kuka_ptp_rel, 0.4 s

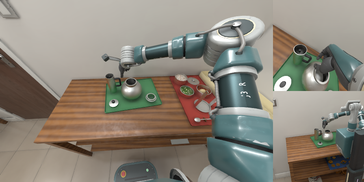R joints 113 24 -118 96 -113 50 -91, 626 30 979, 6 19 -98, 100 1 7, 7, tips 15 31 124, 15 62 126, 6 44 67, -10 41 60, -22 40 54. Torso joints 644. Camera 132 -12 1363, 66 -8 -75, -12 -99 0

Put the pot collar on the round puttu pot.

PTP_REL {A1 0.65, A2 16.86, A3 -3.43, A4 12.33, A5 -7.05, A6 -4.76, A7 2.88}
GRIP(7.7)
SET_middle({middle_x 0.1, middle_y -0.1, middle_z 0.5})
SET_ring({ring_x 0.1, ring_y 0.5, ring_z 0.8})
SET_little({little_x -0.5, little_y 0.2, little_z 0.8})
SET_torso({t1 1.4})
